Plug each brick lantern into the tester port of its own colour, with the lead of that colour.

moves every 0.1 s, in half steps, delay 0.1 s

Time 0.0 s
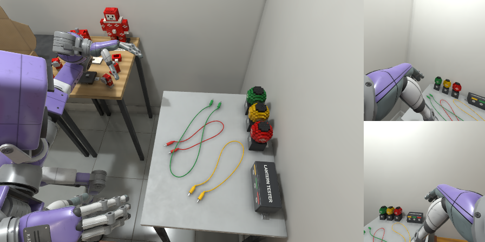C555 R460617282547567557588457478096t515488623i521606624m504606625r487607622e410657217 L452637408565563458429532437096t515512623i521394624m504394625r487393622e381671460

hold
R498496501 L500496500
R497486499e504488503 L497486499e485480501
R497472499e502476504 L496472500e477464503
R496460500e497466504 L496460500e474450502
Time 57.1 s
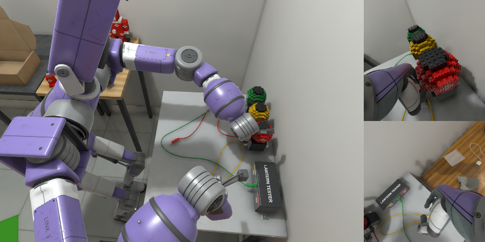C555 R527656298514568572525568431009t518529606i518564607m507543574r490540566e452623241 L562697364518597482496483402000t516462606i518439609m507455563r490457556e506631404

R494502449 L479454504t500502499i500499499
R497500468 L473448505t501508502i500495500m500501504r500501504
R499500485 L461438502500502500500t501508502i499497500m500502507r500501505
L449430497500508500500t502506501i500498500m500502507r500501505e498448532
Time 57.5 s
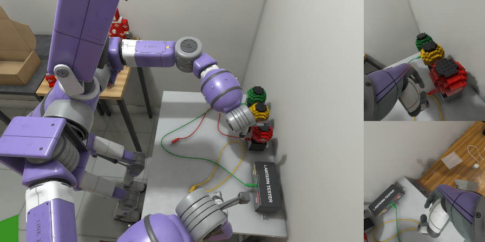C555 R526657290514568572525568431009t518529606i518564607m507543574r490540566e447623239 L555685365519597482495483402007t516468607i518436608m507456567r490458559e507625411

L447446480501528497500m500500506r500501505e496440522
L448468459501550493500m500500505r500501505
L455490447498562492500r500501504
L461502441498568492500
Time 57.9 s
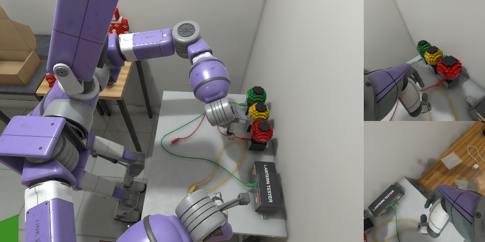C555 R526657290514568572525568431009t518529606i518564607m507543574r490540566e447623239 L544677357516596476462484409009t518470607i518436608m507457574r490459565e506615415

L464506438500572491500
L464506438500572491500e500506509
L464506438497572490500e500508509
L465506439497572490500e500510509
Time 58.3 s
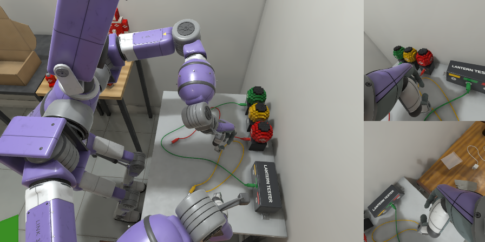C555 R526657290514568572524568431009t518529606i518564607m507543574r490540566e447623239 L536679342508595469419488443009t518470607i518436608m507457574r490460566e506616416

L465506439498572492500e500508509
L464506438496572493500e499502507
L467506438496570493500e500504504
L466506437496572493500
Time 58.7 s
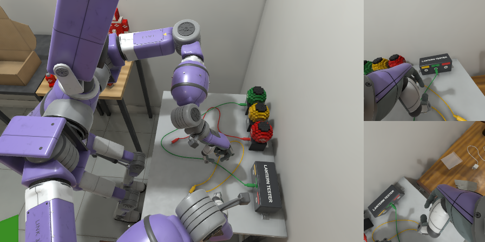C555 R526656290514568572525568431009t518529606i518564607m507543574r490540566e447623239 L528680329496594467400494494009t518470607i518436608m507457574r490460566e506617417

L466508437497570495500
L466508437499570494500
L469520444499564494500
L476534452497552495500
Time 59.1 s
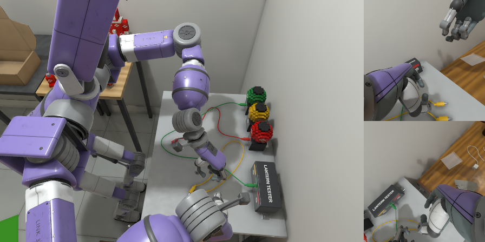C555 R526656290514568572525568431009t518529606i518564607m507543574r490540566e447623239 L519683315484595472411498545009t518470607i518436608m507457574r490460566e506619414

L486548469496532497500
L494556488498514501500
L499552498
L500542500e500524491
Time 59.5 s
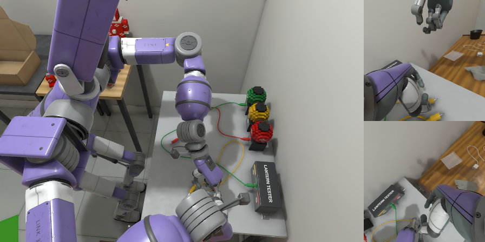C555 R526657290514568572525568431009t518529606i518564607m507543574r490540566e447623239 L517694311480594474419500559009t518470607i518436608m507457574r490460566e507626411

L500524500
hold
hold
hold
L501516502
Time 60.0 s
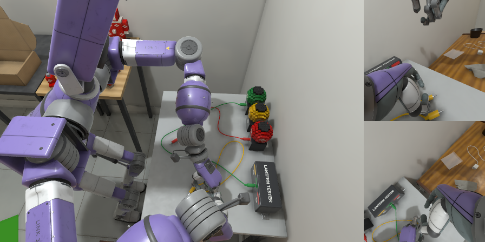C555 R526656290514568572525568431009t518529606i518564607m507543574r490540566e447623239 L517697311480594473419500558009t518470607i518436608m507457574r490460566e507628410

L501534502
L503540501
L504536498
L506526495
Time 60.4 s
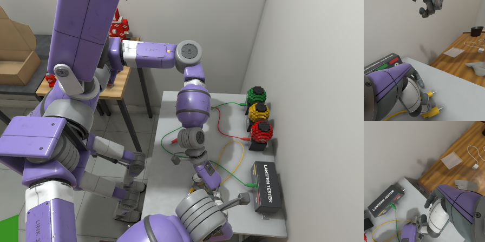C555 R526657290514568572525568431009t518529606i518564607m507543574r490540566e447623239 L517703311480594474419500558009t518470607i518436608m507457574r490460566e506632410

L510518493
L508516494
L505514497
L502508499
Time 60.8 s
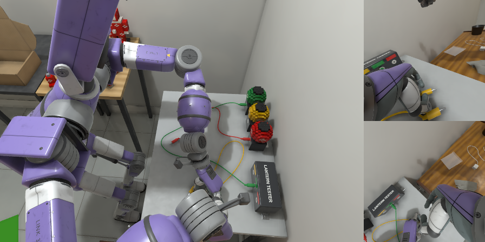C555 R526657290514568572525568431009t518529606i518564607m507543574r490540566e447623239 L519708310480594474419499559009t518470607i518436608m507457574r490460566e506636408

hold
L502504499t499500500
hold
Li499500500
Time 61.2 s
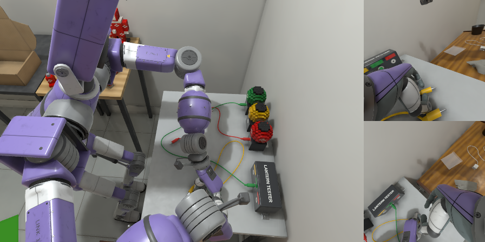C555 R526656290514568572525568431009t518529606i518564607m507543574r490540566e447623239 L519708310480594473419500559009t518470606i518436608m507457574r490460566e506636408

hold
Lt499496500i500504500
Lt500495500
Li501505500
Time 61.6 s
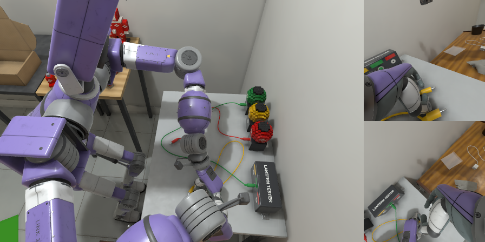C555 R526656290514568572525568431009t518529606i518564607m507543574r490540566e447623239 L519708310480594473419500559007t518469606i518437608m507457574r490460566e506636408

Li501505500
hold
Lt500503500i499500500
Lt500498498i500503498m500500499r500500499
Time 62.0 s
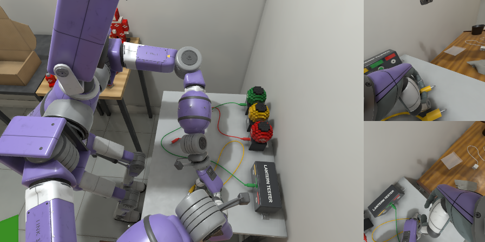C555 R526656290514568572525568431009t518529606i518564607m507543574r490540566e447623239 L519708310481594473419500558002t518466606i519442608m507457574r490460566e506636408

Lt500493496i501507496m500500497r500500497
Lt501491496i502508496
Lm500500497r500500497
Lt501491496i502509496m500500497r500500497
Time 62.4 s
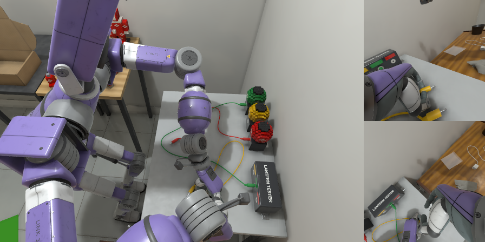C555 R526656290514568572525568431009t518529606i518564607m507543574r490540566e447623239 L519708310481594473419500558000t518465605i519443606m507457571r490460563e506636408

L500500500m500500497
Lm500500497r500500497
Lt500491496i500509496m500500497
Lt500495498i499506498m500500497r500499497
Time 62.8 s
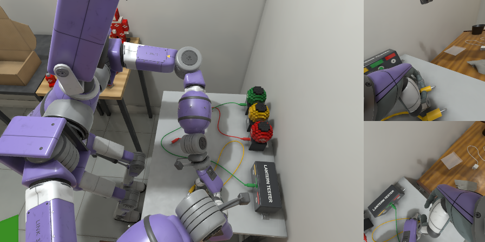C555 R526656290514568572525568431009t518529606i518564607m507543574r490540566e447623239 L519708310480594473419500558000t518465605i520443607m507456567r490459559e506636408

L500498500t500497499i499504499m500500497
L500486500t501496498i501505498r500499498
L500474500t501497499i501504498m500499498r500499499
L500462500500496500500
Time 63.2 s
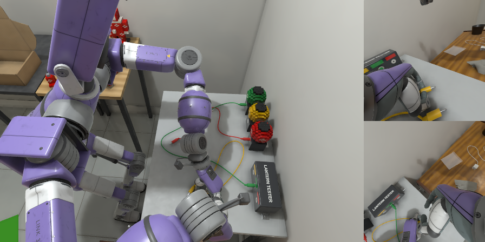C555 R526657290514568572525568431009t518529606i518564607m507543574r490540566e447623239 L519706310481594473419500558000t518465606i519443608m507456564r490458557e506634408

L498450501500492500500m500499499r500499499
L500434500500486500500
L501424502501478502500e502452504
L506430508500468504500e500454496
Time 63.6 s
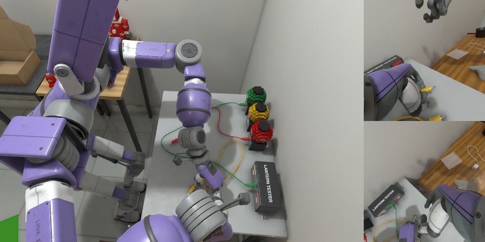C555 R526656290514568572525568431009t518529606i518564607m507543574r490540566e447623239 L519694310483594472414500551001t518465606i519443608m507455563r490457556e507626409

L513444512501456506500t500495498
L518474518501448506500t501494497i501506497
L520498521503444505500t501493497i501507496
L522504520503442505500t501492496i501508495
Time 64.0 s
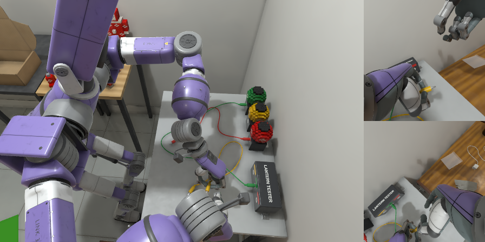C555 R526657290514568572525568431009t518529606i518564607m507543574r490540566e447623239 L523684313490594467402495518001t518465606i519443608m507455563r490457555e506622407

L523506520501440506500t501491496i502509495
L522508522501440506500t501492496i502507496
L522508522501442506500t501491496i502508496
L522506520497442508500t501492496i500507496
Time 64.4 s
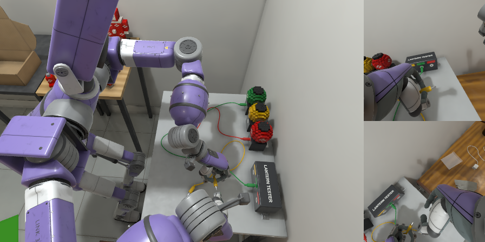C555 R526657290514568572525568431009t518529606i518564607m507543574r490540566e447623239 L528686318500594466404491473001t518465606i520443607m507455563r490457555e506624401

L522506520494442510500t501491496i500508495
L522506520488444513500t501492496i500507496
L522506520485446514500t501491496i501508496
L520506521485444514500t501492496i501507496
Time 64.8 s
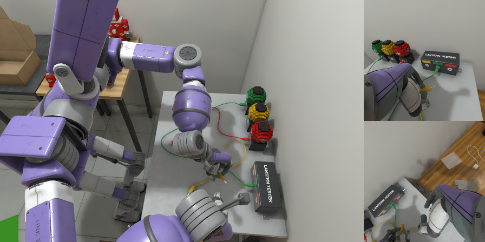C555 R526656290514568572525568431009t518529606i518564607m507543574r490540566e447623239 L533687322508592461426480436000t518465606i519444607m507455563r490457555e506628399

L519506520485446514500t501491496i502508496
L519506520483446515500i502509495
L519508520483446515500
L522508520484446513500t501489495i501510495
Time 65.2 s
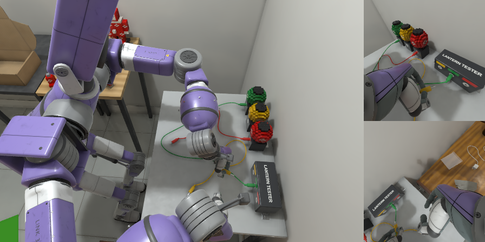C555 R526656290514568572525568431009t518529606i518564607m507543574r490540566e447623239 L538688327516588455461463415000t518465606i519444607m507455563r490457555e506633399

L526512516486452512500
L532522511489462510500
L538530505492474506500
L540532500493484504500
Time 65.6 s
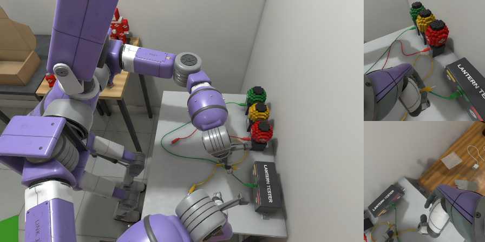C555 R526656290514568572525568431009t518529606i518564607m507543574r490540566e447623239 L544692330524585453494453412000t518464606i518443608m507455563r490457555e505637398

L537532497495490503500
L530528498498494501500
L522522500500496500500
L512510501t502492496i502509495
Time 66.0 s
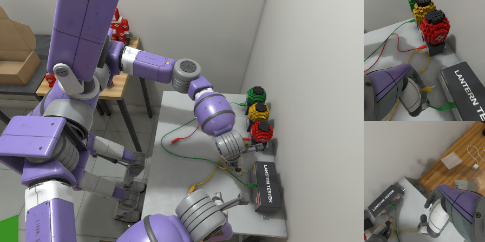C555 R526657290514568572525568431009t518529606i518564607m507543574r490540566e447623239 L552698329525584452501450413000t518464606i518443608m507455563r490457555e504639393

Lt501495498i501506497
Lt501496498i501505497
hold
Li501505498
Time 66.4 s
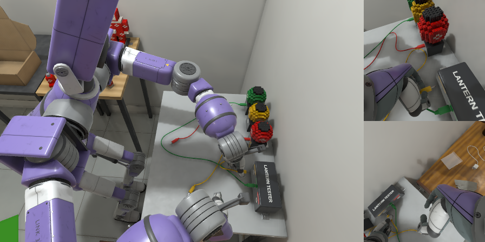C555 R526656290514568572525568431009t518529606i518564607m507543574r490540566e447623239 L553699329526584452502450413001t518465606i519443608m507455563r490457555e504639393

hold
L502500499499502498500
L506500499499504494500
L509500500500506491500
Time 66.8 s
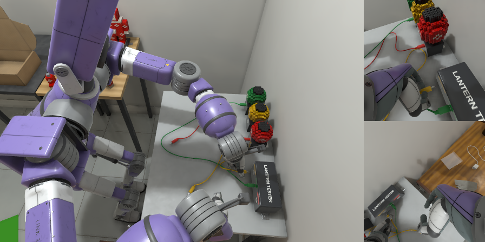C555 R526656290514568572525568431009t518529606i518564607m507543574r490540566e447623239 L553699329527584452500450413001t518465606i519443608m507455563r490457555e504639394

L509500500500506491500
L509502500499506494500
L509502500
L509500500499500498500
